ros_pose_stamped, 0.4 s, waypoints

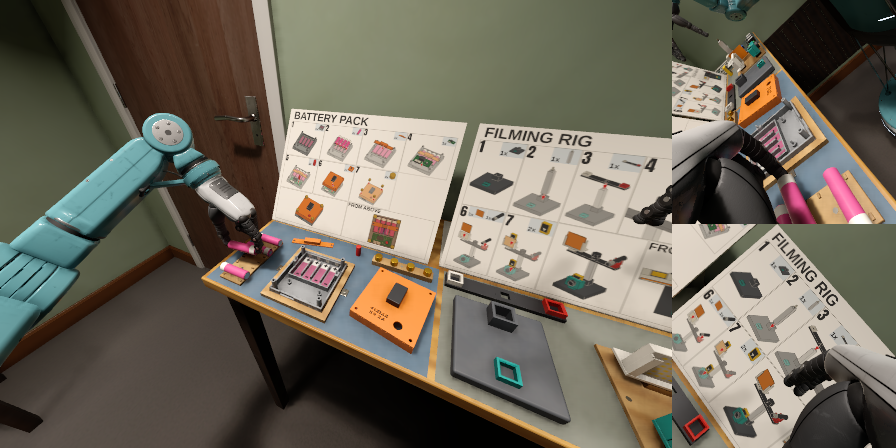R 536 -353 191, 0 0 -100, 100 0 0, 96, tips 15 -12 123, 21 106 124, 4 106 125. L 563 274 60, 0 0 -100, 13 99 0, 41, tips 16 -7 125, 15 -81 126, 6 -44 64. Base. Head 12 36. Camera 258 17 362, 80 16 -58, 20 -98 0
right_pose: {position: {x: 0.5358, y: -0.3533, z: 0.1911}, orientation: {x: 0.707, y: 0.707, z: 0.001, w: 0.001}}
right_gripper: {position: 0.0960}
right_thumb: {thumb_x: 0.0150, thumb_y: -0.0120, thumb_z: 0.1231}
right_index: {index_x: 0.0212, index_y: 0.1056, index_z: 0.1243}
right_middle: {middle_x: 0.0040, middle_y: 0.1063, middle_z: 0.1253}
left_pose: {position: {x: 0.5630, y: 0.2738, z: 0.0603}, orientation: {x: -0.064, y: -0.998, z: -0.001, w: 0.000}}
left_gripper: {position: 0.0406}
left_thumb: {thumb_x: 0.0156, thumb_y: -0.0070, thumb_z: 0.1246}
left_index: {index_x: 0.0152, index_y: -0.0814, index_z: 0.1256}
left_middle: {middle_x: 0.0064, middle_y: -0.0438, middle_z: 0.0637}
base: {forward: 0.0000, left: 0.0000, turn_left: 0.000}
head: {pan: 0.201, tilt: 0.620}

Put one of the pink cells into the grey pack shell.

right_pose: {position: {x: 0.5358, y: -0.3531, z: 0.1909}, orientation: {x: 0.707, y: 0.707, z: 0.001, w: 0.001}}
left_pose: {position: {x: 0.5680, y: 0.2340, z: 0.1002}, orientation: {x: 0.213, y: -0.977, z: 0.001, w: -0.001}}
left_gripper: {position: 0.0259}
left_thumb: {thumb_x: 0.0164, thumb_y: -0.0240, thumb_z: 0.1238}
left_index: {index_x: 0.0166, index_y: -0.0661, index_z: 0.1243}
left_middle: {middle_x: 0.0064, middle_y: -0.0448, middle_z: 0.0627}
head: {pan: 0.203, tilt: 0.621}
